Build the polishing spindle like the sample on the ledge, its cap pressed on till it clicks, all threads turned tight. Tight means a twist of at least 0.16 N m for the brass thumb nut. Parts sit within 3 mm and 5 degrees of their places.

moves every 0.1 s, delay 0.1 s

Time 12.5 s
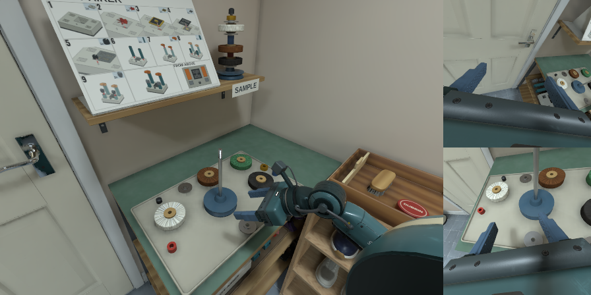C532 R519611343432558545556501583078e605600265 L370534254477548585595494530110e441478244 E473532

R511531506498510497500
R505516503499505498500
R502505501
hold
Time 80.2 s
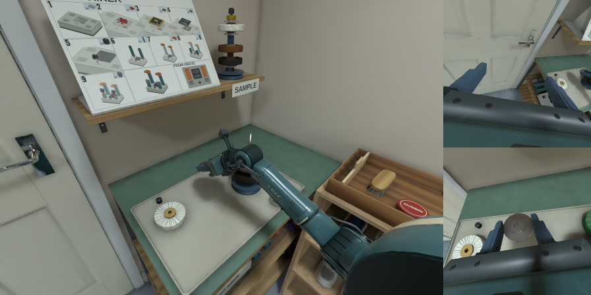C532 R489607388439555557568500573051e570602305 L370534254477548585595494530110e441478244 E473532

R540464498500507500500e522491499
R540464497500507500500e521490499
R540464497500507500500e522487500
R541465498500507500500e522486501
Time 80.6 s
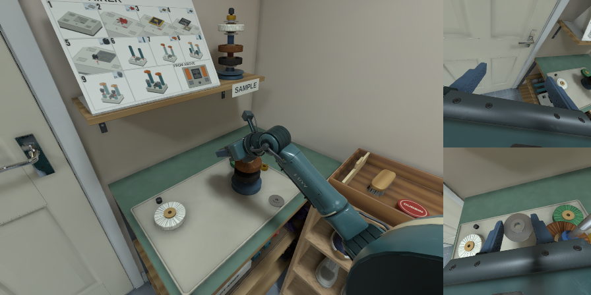C532 R507591387445555563575500566051e581598305 L370534254477548585595494530110e441478244 E473532

R543468498499507500500e522486499
R542473497499507500500
R537484497500505500500
R529496498501503500500
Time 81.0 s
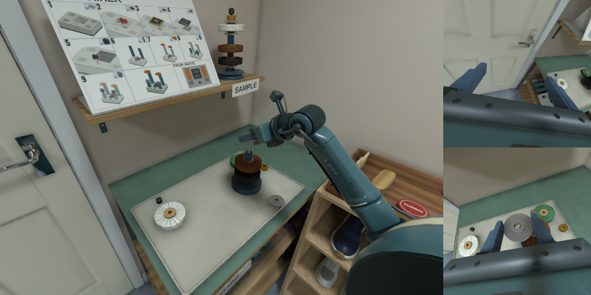C532 R526577386453556568582500557051e591592304 L370534254477548585595494530110e441478244 E473532

R517501500500502500500
R505501500500501500500
hold
hold
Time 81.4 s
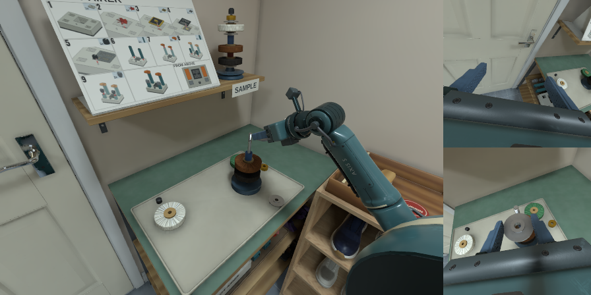C532 R534576385455556570584500554051e595591300 L370534254477548585595494530110e441478244 E473532

hold
hold
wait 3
R495500507
R491500514
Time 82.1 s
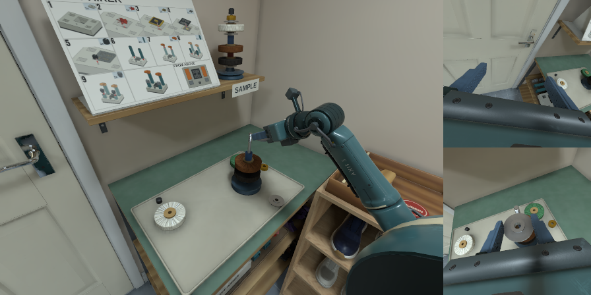C532 R534576386455556570584500554051e595591300 L370534254477548585595494530110e441478244 E473532

R489500518
R489501519
R490501517
R492500513
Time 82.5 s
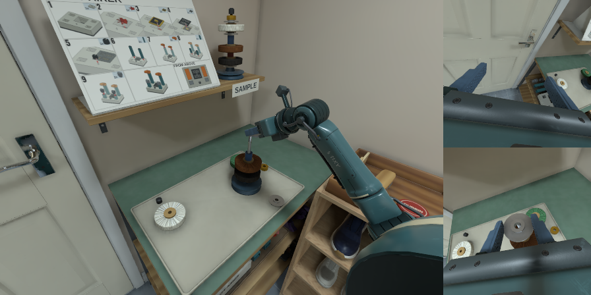C532 R529577393455556570584500555051e591590306 L370534254477548585595494530110e441478244 E473532

R495501508
R498503504
R498504502
R498505502
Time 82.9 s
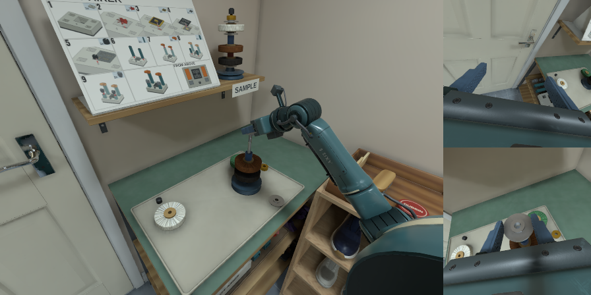C532 R527577397455556570584500555051e588590308 L370534254477548585595494530110e441478244 E473532

R499505501
R500505501
R500507501
R500504500
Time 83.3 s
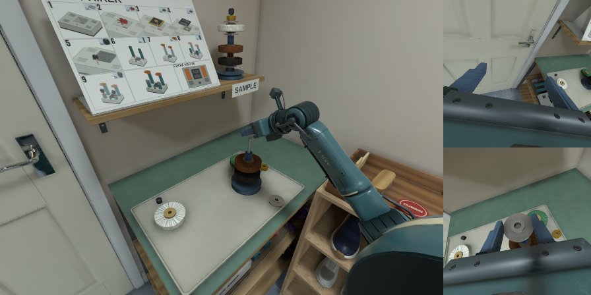C532 R526580397455556570584500555051e587590308 L370534254477548585595494530110e441478244 E473532

hold
R500501500
hold
hold
R501506499501500501500
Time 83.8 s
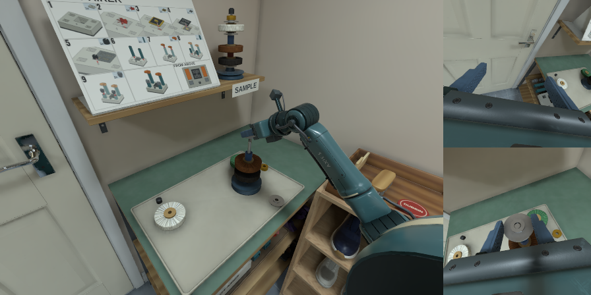C532 R526581397455556570584500555051e588591307 L370534254477548585595494530110e441478244 E473532

R501512498502500502500
R501512499
R501511499501500500500
R501508499502500501500
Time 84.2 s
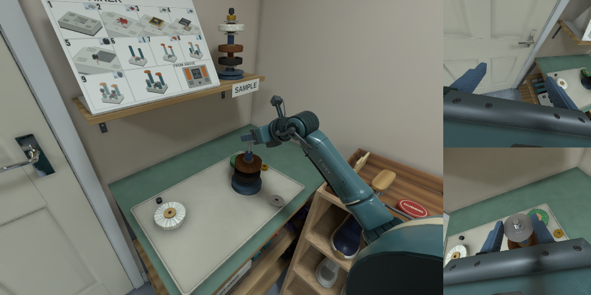C532 R527585396454553571584500555051e588593304 L370534254477548585595494530110e441478244 E473532

R501505499503500502500
R501505499503500502500
R501503499503500501500
hold
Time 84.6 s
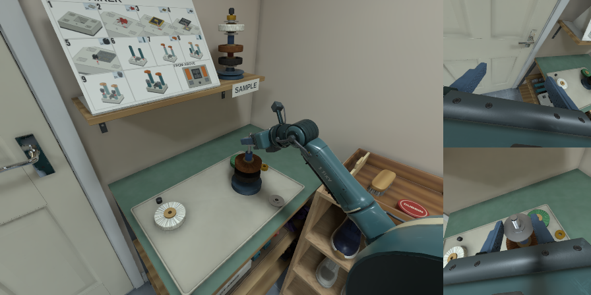C532 R527587396452549573584500555051e589596301 L370534254477548585595494530110e441478244 E473532

hold
R500510500497500499500
R500519501495500497500
R500519501495500497500e495503501
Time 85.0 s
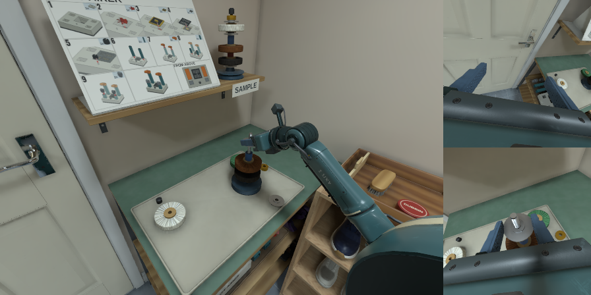C532 R527590397452550573584500555051e589596301 L370534254477548585595494530110e441478244 E473532

R500516501496501497500
R500512501
R500508501500500499525
R500505501
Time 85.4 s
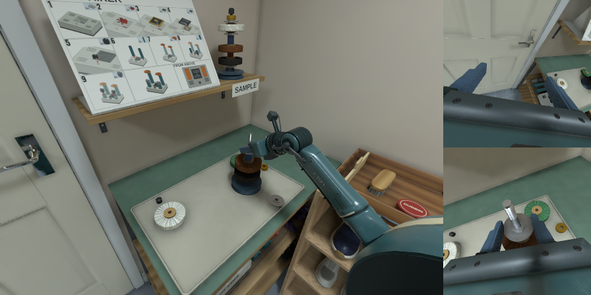C532 R527596397455556570584500554051e587597301 L370534254477548585595494530110e441478244 E473532

hold
hold
hold
hold
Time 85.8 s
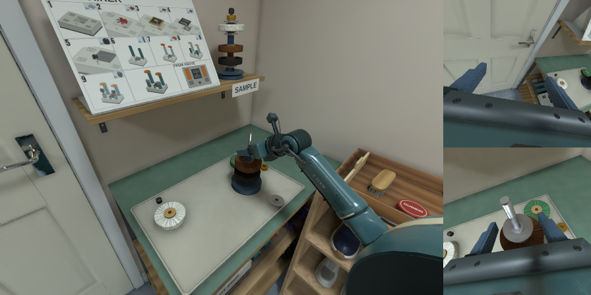C532 R527598397455555570584499554076e587598300 L370534254477548585595494530110e441478244 E473532

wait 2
R508497488500500500534
R514495474
R509498463500497500500
R497503457499494500500
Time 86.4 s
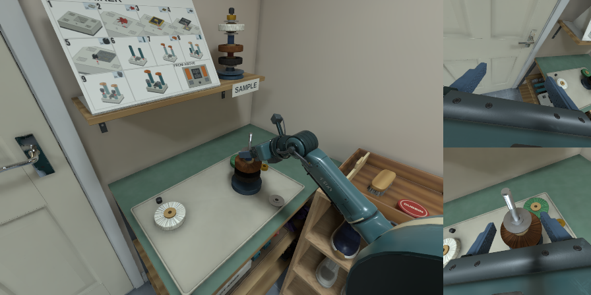C532 R530597391455555570584499554089e592598296 L370534254477548585595494530110e441478244 E473532

R479510459499492500500
R465516464499490499500
R459519466499489499500
R459519468500489500500
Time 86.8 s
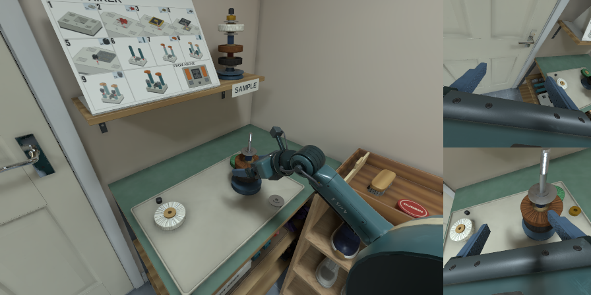C532 R522601374448556564577500564110e595601287 L370534254477548585595494530110e441478244 E473532

R458519471500489500500
R455519474499489499500
R453518480499489499500
R451519484499488500500
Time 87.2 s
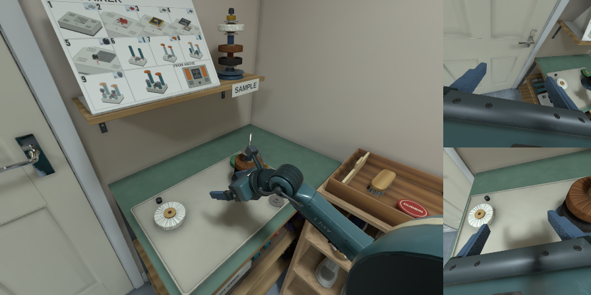C532 R503609361438557554566500575110e589606286 L370534254477548585595494530110e441478244 E473532

R450519489500489500500
R450519493500489499500
R450518495499489500500
R452516496499490500500
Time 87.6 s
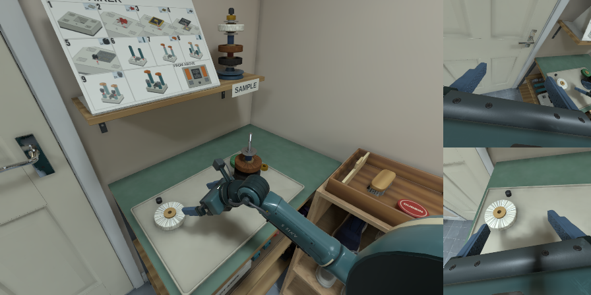C532 R481617356431558542552499586110e576610291 L370534254477548585595494530110e441478244 E473532

R460514496500491500500
R471510497500494500500
R485506498500497500500
R496501500500499500500
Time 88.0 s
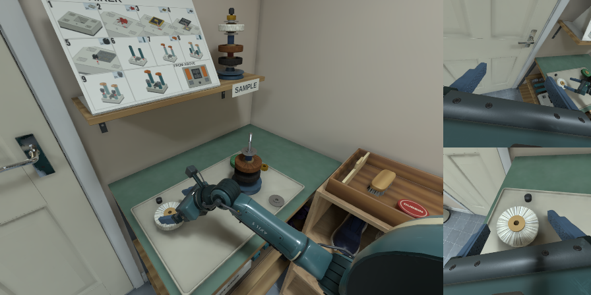C532 R463624354426558533540500592110e564610296 L370534254477548585595494530110e441478244 E473532

hold
hold
hold
hold
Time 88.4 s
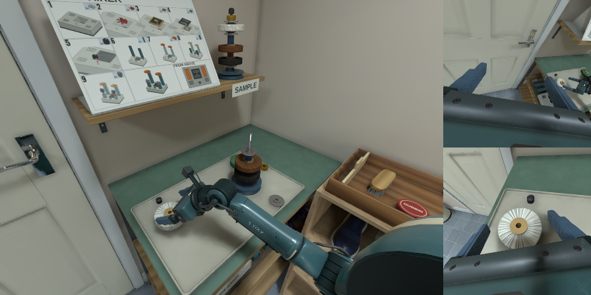C532 R462624354425558532539500592110e563610296 L370534254477548585595494530110e441478244 E473532

R495510502
R490519503
R491523503e489505494
R495522502
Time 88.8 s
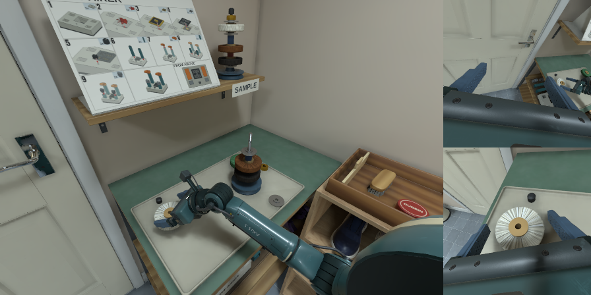C532 R459629355425558532539500592110e561611296 L370534254477548585595494530110e441478244 E473532

R498518500
R499512500
R500506500
hold
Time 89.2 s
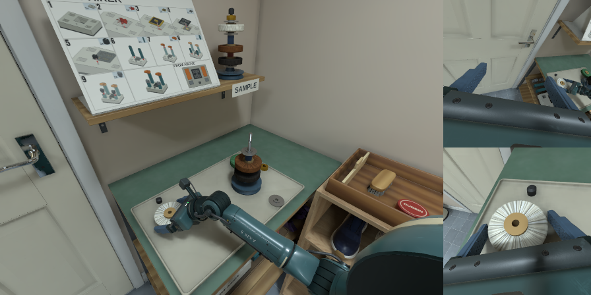C532 R458636355425558532539500592110e559612293 L370534254477548585595494530110e441478244 E473532

hold
R500500500500500500460
R500501500500500500460
R500500500500500500460
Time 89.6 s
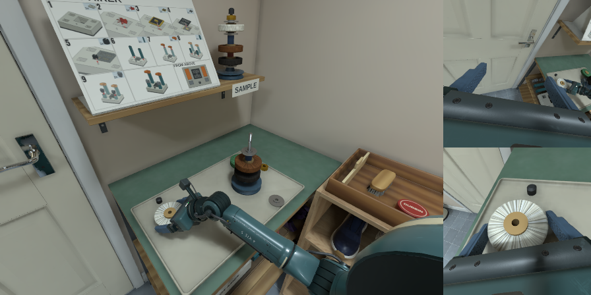C532 R458636355425558532539500592100e559612293 L370534254477548585595494530110e441478244 E473532

R500500500500500500490
R500500500500500500490
R500500500500500500490
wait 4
R502486501500501500500
R505472503500503500500
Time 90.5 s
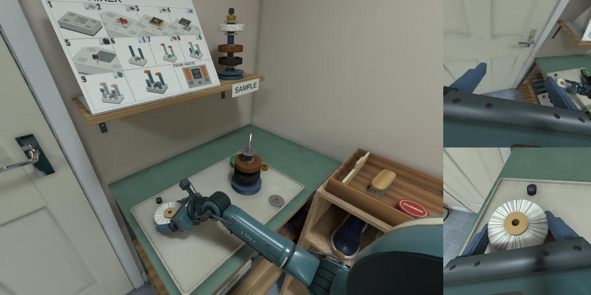C532 R459636355426559532539500592097e559612293 L370534254477548585595494530110e441478244 E473532

R513466508500505500500
R521465513500507500500
R528465518500508500500
R533465520500508500500
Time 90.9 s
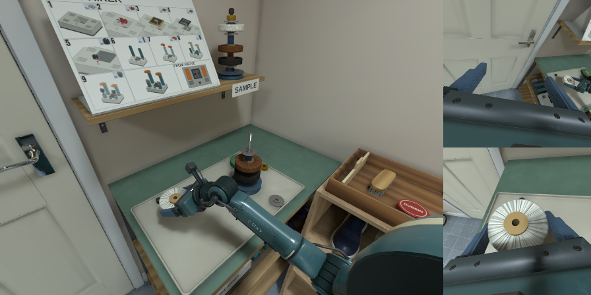C532 R466621359429559538547500588097e562611295 L370534254477548585595494530110e441478244 E473532

R535465521500508500500
R535465521500509500500
R535466521500509500500
R534466521500508500500
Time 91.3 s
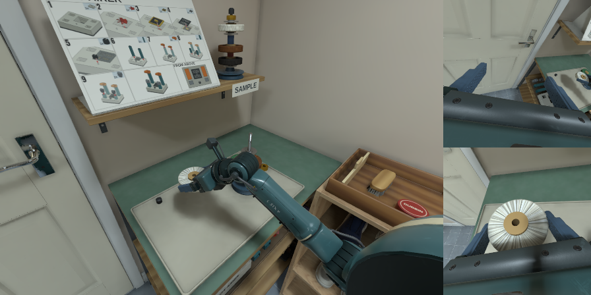C532 R481605368434559547559500581097e569607300 L370534254477548585595494530110e441478244 E473532

R535465522500509500500
R535466521500509500500e509488511
R535465521500509500500
R535466521500509500500
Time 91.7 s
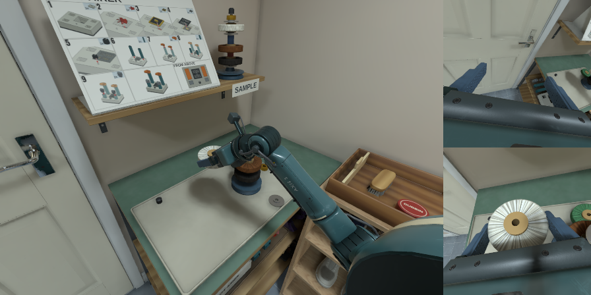C532 R497590378441559556569500573097e574601305 L370534254477548585595494530110e441478244 E473532

R536467522500510500500
R537470522500510500500
R540478523500509500500
R541488524500508500500e512491502
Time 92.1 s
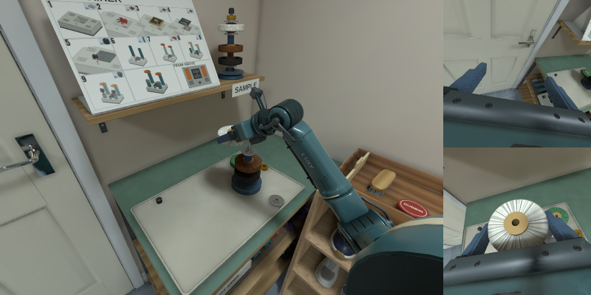C532 R513576388450559564579500562097e578593311 L370534254477548585595494530110e441478244 E473532

R536497521501506500500e509496498
R526503516501505499500
R514504508
R504501502500501500500
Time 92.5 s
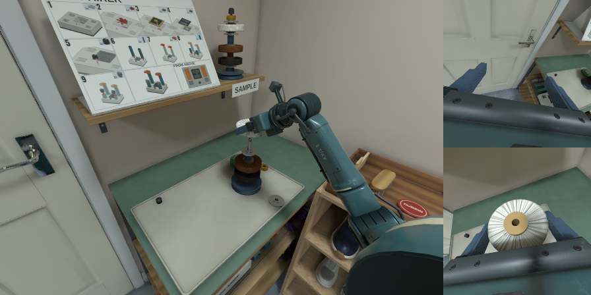C532 R527576396456559568584500555097e583591310 L370534254477548585595494530110e441478244 E473532

hold
hold
R499503502
R498506504
R497506504
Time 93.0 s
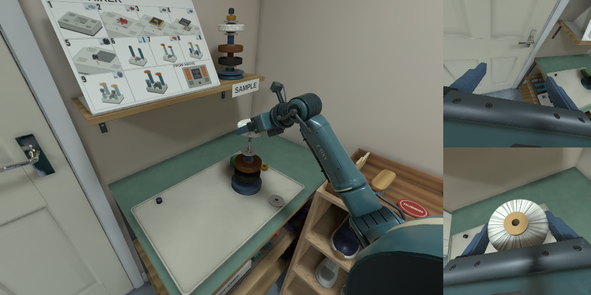C532 R527576396456559568584500555097e583591310 L370534254477548585595494530110e441478244 E473532

R498505502
R499504501
R500505501
R500507500
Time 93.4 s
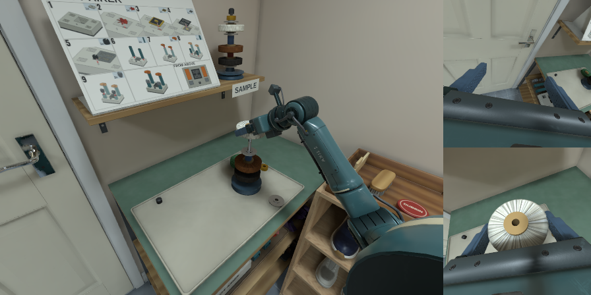C532 R526578397456558568584500555097e583591310 L370534254477548585595494530110e441478244 E473532

R500508500
hold
R500500500
hold
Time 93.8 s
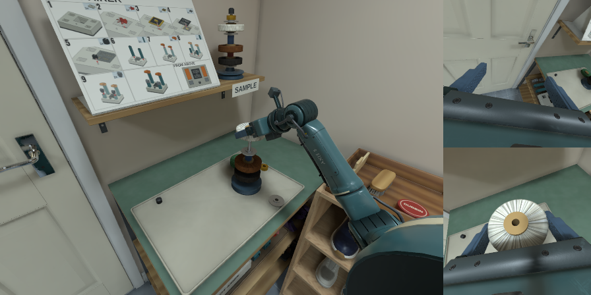C532 R526580397456559568584500555097e583592309 L370534254477548585595494530110e441478244 E473532

hold
R501506499
R501512498501500501500
R501513499
R501511499
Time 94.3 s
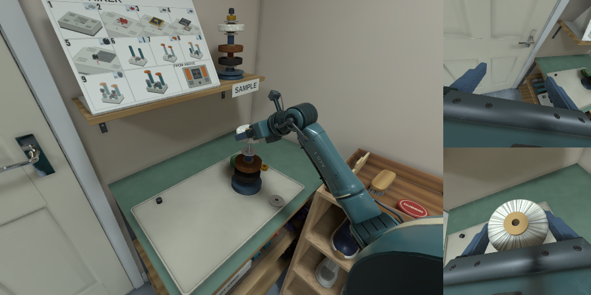C532 R526583397455558568584500555097e584594307 L370534254477548585595494530110e441478244 E473532

R501508499
R501505499501500500500
R501504499
R501504499501501501500
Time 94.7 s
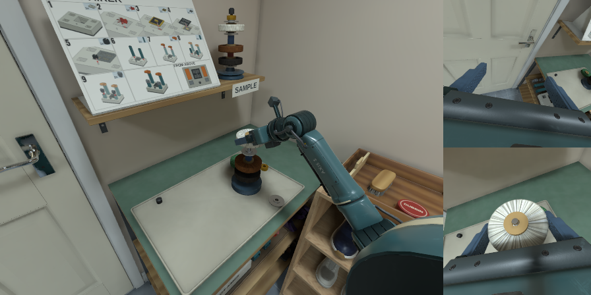C532 R526586397455557569584500555097e584595305 L370534254477548585595494530110e441478244 E473532

R501503499
R501501499500500500500
hold
hold
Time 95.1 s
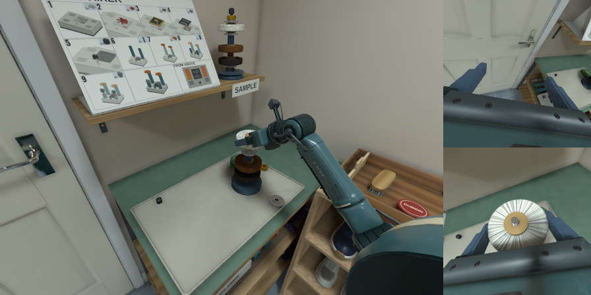C532 R526587397455556570584500554097e584596304 L370534254477548585595494530110e441478244 E473532

R500511500498500499500
R500520501497500498500
R500518502
R500512501500500499513
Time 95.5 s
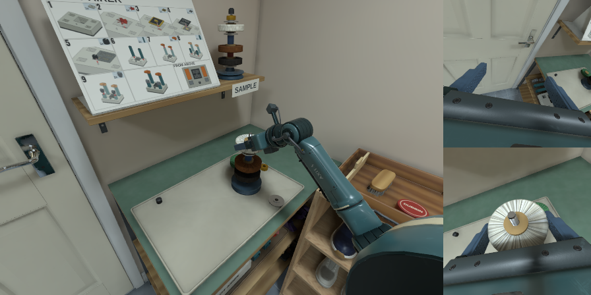C532 R526593397456558568584500555097e584597304 L370534254477548585595494530110e441478244 E473532

R500507501500500500500
hold
hold
hold
hold
